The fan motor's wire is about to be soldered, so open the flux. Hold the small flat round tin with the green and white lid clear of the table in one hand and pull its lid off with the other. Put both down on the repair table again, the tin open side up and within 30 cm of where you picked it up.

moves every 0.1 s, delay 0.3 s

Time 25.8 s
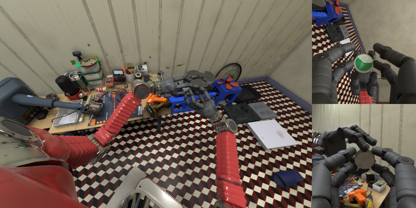C551 R542591344433458561569496573024t518480647i518521647m482521647r482479647e557615230 L538588350594519529528410468031t518523646i518476647m482476647r482524646e431620285

hold
hold
Rm500495499 Lt500501501i500499501m500499501r500501501
Lt500510503i500489503m500490503r500510503
Lt500527505i500476504m500472504r500523504
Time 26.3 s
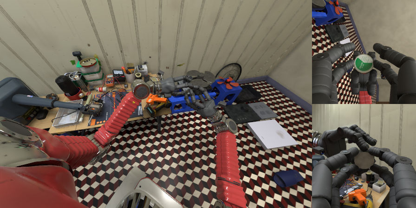C551 R542591344433458561569496573016t518484646i518516646m482519646r482481646e557615230 L538588350594519529528410468031t518523646i518476647m482476647r482524646e431620285

Lt500539501i500460500m500463501r500539501
Lt500536498i500461497m500465498r500539498
Lt500523496i500473496m500477496r500527496
Lt500511498i500486497m500486497r500513497
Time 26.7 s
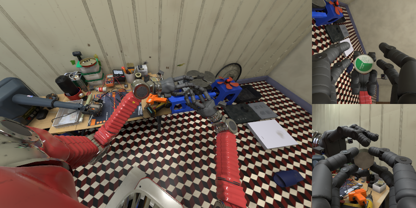C551 R542591344433458561568496573016t518484646i518516646m482519646r482481646e557616230 L538588350594519529528410468052t518535650i518466650m482465650r482534649e431620285

Lt500506498m500493498r500505498
Lt500504499
Rr500505498 Lt500503499
L498498500t500496500i500503500m500502500r500498500
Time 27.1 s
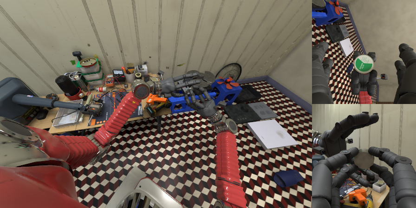C551 R542591344433458561568496573016t518484646i518516646m482519646r482481646e557616230 L538588350594519529528410468126t518572648i518427647m482428647r482572647e431620285

L493496502t500491500i500506500m500506500r500494500
L490494504501501500500t500489500i500509500m500509500r500491500
L492494505502506501500t500490499i500510499m500510499r500490499
L495495505504510501500t500492499i500510499m500510499r500490499
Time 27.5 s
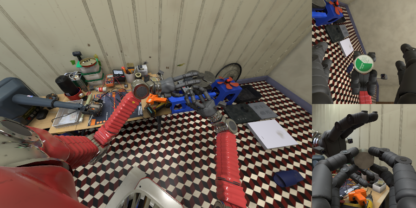C551 R542591344433458561569496573016t518484646i518516646m482519646r482481646e557616230 L537588350594519529528409468126t518572647i518428647m482428647r482572647e431620286

L497497504505511501500t500494500i500510500m500510500r500490500
L498497503505511501500t500495500i500510500m500510500r500489500
L499498502505511502500t500494500i500511500m500511500r500489500
L499497501505511501500t500493500i500512499m500512499r500488499
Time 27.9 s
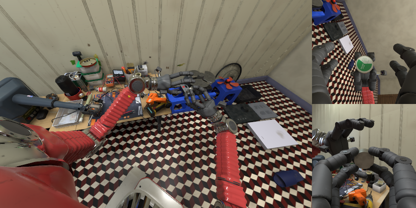C551 R542591344433458561569496573016t518484646i518516646m482519646r482481646e557616230 L534586352596519521526411462102t518559646i518441646m482441647r482559646e426617291

L499498500505511501500t500493500i500512494m500512494r500488494
L500498500505511501500t500492500i500512490m500511490r500488490
L500498501505512502500t500492499i500511487m500511487r500489487
L500498500505511502500t500492494i500510489m500510489r500490489
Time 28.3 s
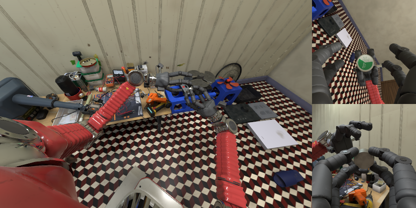C551 R542591344433458561569496573016t518484646i518516646m482519646r482481646e557616230 L534586352598520508521414453085t518553647i518452646m482452646r482548646e422612299

L500498500505511501500t500491491i500504494m500504494r500496494
L500499500505511501500t500491488i500503497m500503497r500497497
L501499500505511502500t500490489i500502499m500502499r500498499
L501498500505511502500t500492495r500499500
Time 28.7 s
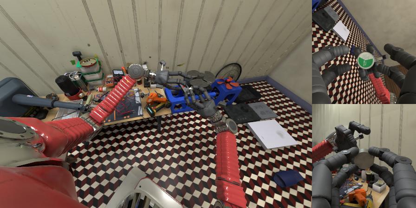C551 R542591344433458561569496573016t518484646i518516646m482519646r482481646e557616230 L534586352597522493515419443059t518543645i518468633m482468633r482532633e423608305

L501498500505511501500t500499504i500506499m500506499r500495499
L501498500505511501500t500505503i500501500m500501500r500499500
L501499499505511502500t500501497
L501498499505512502500t500496495
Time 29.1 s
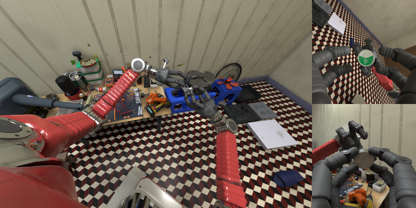C551 R542591344433458561569496573016t518484646i518516646m482519646r482481646e557616230 L534586352594525477505424435042t518530632i518471630m482471630r482529630e426605311

L500498499505511501500t500499498i500500501m500499500r500500501
L501499498505511501500t500498500i500505499m500505499r500495499
L501499499505511502500t500500499i500499500m500499500r500500501
L501498499505511502500t500501499i500500499m500501500r500500499
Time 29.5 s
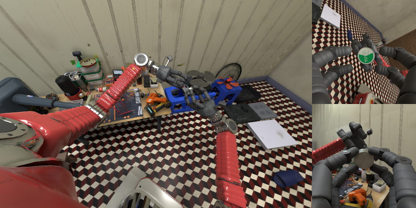C551 R542591344433458561569496573016t518484646i518516646m482519646r482481646e557616230 L535586351588529464495429430042t518530631i518472630m482472630r482528630e430600317

L501498498505511501500t500496498i500503499m500503499r500497499
L502500497505511501500t500498499i500499500m500499500r500502500
L502500497505511502500t500498500i500498501
L503500497506511502500m500497501
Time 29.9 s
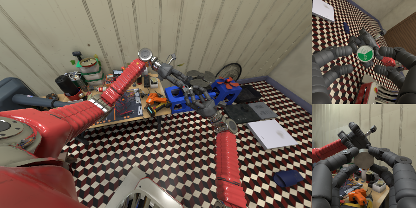C551 R542591344433458561569496573016t518484646i518516646m482519646r482481646e557616230 L535586351581534452484434426041t518531631i518473630m482473630r482526630e435596322

L504500496506511502500
L504501496504510501500
hold
hold
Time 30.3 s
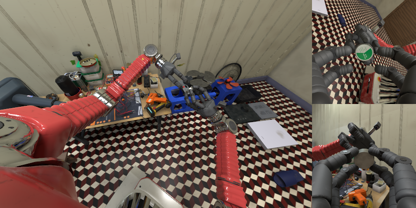C551 R542591344433458561569496573016t518484646i518516646m482519646r482481646e557616230 L536587349573539444475439425039t518528630i518473631m482473630r482527630e440591326

hold
L503500496
L505502493500501501500
L506503492
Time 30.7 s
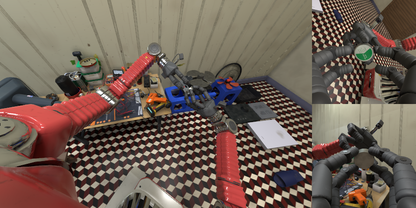C551 R542591344433458561569496573016t518484646i518516646m482519646r482481646e557616230 L537588348567542439468441425040t518528631i518472631m482472631r482528630e444589328

L505502494
L504502495
Ri500498499 L503501497
L502500498
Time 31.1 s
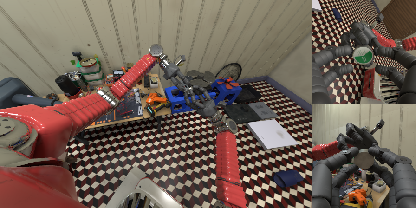C551 R542591344433458561569496573016t518484646i518516646m482519646r482481646e557616230 L539589346566542438468441426040t518528631i518472631m482472631r482528630e445590327

hold
Rr500504499
Lt500495500i500504500m500503500r500497500
Lt500491500i500507500m500507500r500493500
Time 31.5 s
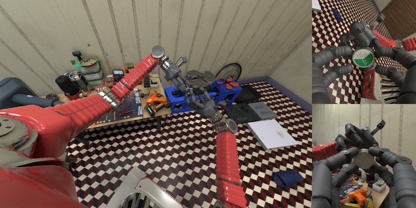C551 R542591344433458561569496573016t518484646i518516645m482519646r482481646e557616230 L540590345566543438468441426040t518528631i518472631m482472631r482528630e445591327

Lt500489500i500510500m500510500r500490500
Lt500491500i500511500m500511500r500489500
Lt500493500i500511500m500511500r500489500
Lt500505499i500502498m500501499r500500499
Lt500502497i500503497m500503497r500499498
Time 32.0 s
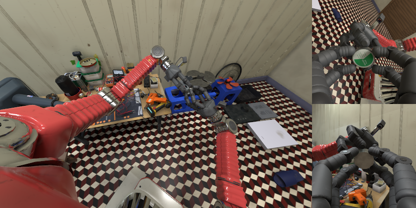C551 R542591344433458561569496573016t518484646i518516645m482519646r482481646e557616230 L540590345566542438468441426023t518519631i518479631m482480631r482521630e445591327

R499498500 Lt500499496i500506495m500505495r500496496
Lt500500499i500504498m500503498r500497498
Rr500505499 Lt500496499i500508498m500507498r500493498
Lt500496499r500492498
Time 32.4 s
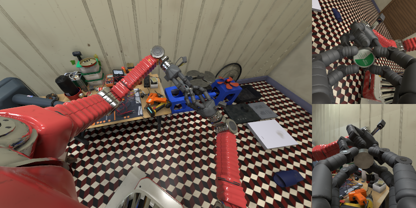C551 R542591344433458561568496573016t519483646i518515645m482518646r482481646e557616230 L540590345566543438468441426021t518521630i518483630m482484630r482517630e445590327

Li500508497
Lt500495498i500509496m500508496r500491497
Rt500504499i500494498m500492497r500511496 Lt500494497i500511494m500510494r500489495
Rt500509497i500488495m500485494r500517493 Li500512494m500511494
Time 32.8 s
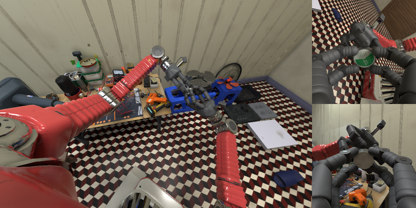C551 R542591344433458561568496573016t519483646i518515645m482518646r482481646e557616230 L540590345566543438468441426020t518519630i518483631m482484630r482517630e445591327

Rt500511496i500484493m500482492r500520491 Lt500493497i500513494m500512494r500488494
Rt500506498i500491497m500488496r500514495 Lt500495498i500510496m500509496r500491496
L499498499
L499498500i500510495
Ri500490496m500488495r500514495 L498497500t500494497i500511494m500510495r500490495
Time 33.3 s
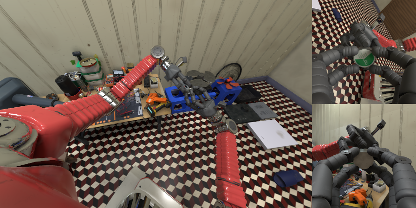C551 R542591344433458561568496573012t519486645i518514644m482516645r482483645e557616230 L540590345566543438468441426020t519519630i518483630m482484630r482517630e445591327

Rt499505498i500491497m500488496 L497497501t500495497i500510495m500508495r500491495
L496496503
Rt499507497i500490496m500487495r500516494 L495495504i500511494m500510495r500490495
Rt499508497i500487495m500485494r500517493 L493494506t500494497i500512494m500511494r500488494
Rt499509496i500485493m500483492r500519492 L491492508t500493496i500514493m500512493r500487493
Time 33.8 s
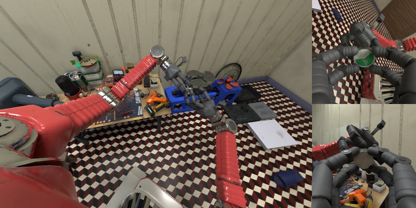C551 R542591344433457561568495573012t519485645i518514645m482516646r482482646e556616230 L539590345566542438468441426020t519519630i518483631m482485631r482517630e445590327

Rt499507497i501488495m501486494r501516494 L491492508t500497498i500508496m500507496r500492496e499497502
Rt499504499i501492497m501489496r501513496 L490492508t500498499i500505498m500504498r500494498e499497502
Rr501512496 L492493507
Rt499505498i501492497m501489496r501513495
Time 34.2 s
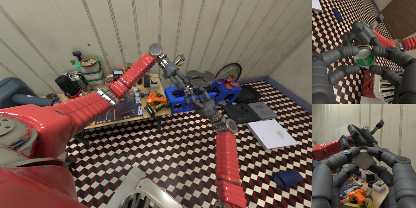C551 R542591344433458561569496573012t519486645i518514645m482516646r482483645e557616230 L537589347566543438468441426018t519519630i518484630m482485630r482517630e444589328

Ri501492497m501489496r501514495 L499498500
hold
hold
L488506505505502503500
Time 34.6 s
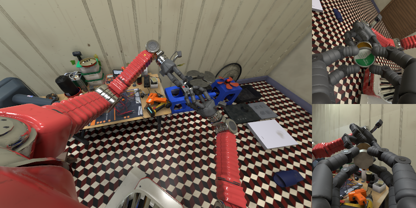C551 R542591344433458561569496573012t519485646i518513645m482516645r482482646e557616230 L534586351566542438468441426018t519519630i518484630m482485630r482517631e444588329

L477513511511505506500
L470517515514507508500e481482511
L469518516515507509500e478479511
L466519517515507509500e476478510
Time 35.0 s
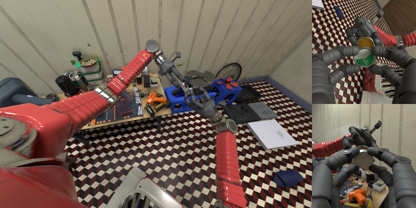C551 R542591344433458561569496573012t519485645i518514645m482516646r482482646e557616230 L530589352563548439468444423018t519519630i518484630m482485630r482517631e442587329

L467519516515508509500e479482508
L467520516515508510500
L468519515515507509500
L467519515515507509500
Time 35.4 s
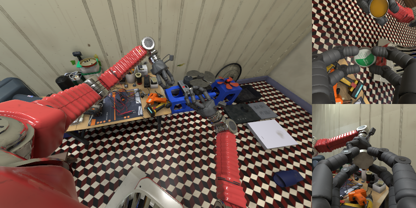C551 R542591344433457561569496573012t519485645i518514645m482516646r482482646e557615230 L517598359550567445466457416018t519519630i518484630m482485630r482517631e434579334

L466520516515508510500
L467520516515508510500
L468520516516508509500
L467520515516507509500
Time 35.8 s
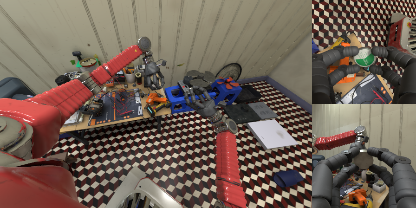C551 R542591344433458561568496573012t519485645i518514645m482516646r482482646e557616230 L502608367534584458462471412018t519519630i518484630m482485630r482517631e426575335

L467521515515507510500
L468523515515507509500
L472525513515508509500
L478527509514507509500
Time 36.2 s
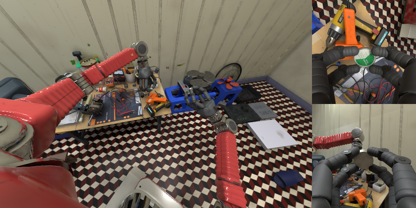C551 R542591344433458561568496573012t519485645i518514645m482516646r482482646e557616230 L489616373520594473455484412018t519519630i518484630m482485630r482517631e418573334

L485529506513506508500
Ri501492497m501489496r501514494 L492527503509504505500
Ri501492497m501489496r501514494 L497523501
Ri501492497m501489496r501514495 L499520500
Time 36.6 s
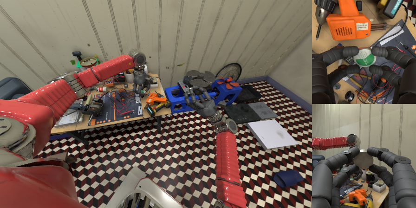C551 R542591344433458561568496573012t519485645i518514645m482516646r482482646e557616230 L476629380503600495446497416018t519519630i518484630m482485630r482517631e411572331

L500518499r500494497
Ri501492497m501489496r501513495 L500516499
Ri501492497m501489496r501514495 L500516500
Ri501492497m501489496r501514495 L500514500
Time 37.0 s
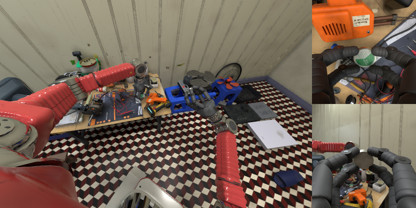C551 R542591344433458561569496573012t519485645i518514645m482516646r482483645e557616230 L475640380500600500444500417018t519519630i518484630m482485630r482517631e410575329

Ri501492497m501489496r501514495 L500512499
Ri501492497m501489496r501514495 L500510499
Ri501492497m501489496r501514495 L500508500i501504499
Ri501492497m501489496r501514495
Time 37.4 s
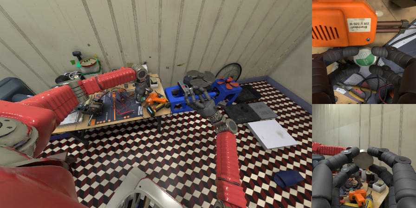C551 R542591344433458561569496573012t519485645i518514645m482516646r482483646e557616230 L475647381500600500444500417018t519519630i518484630m482485630r482517631e412578329

Ri501492497m501489496r501514495 L500500499t500496499i500507498m500506498r500493498
Ri501492497m501489496r501514495
Ri502492497m502489496r501514495
Ri502492497m502489496r502514495 Li500508497m500506497r500492497
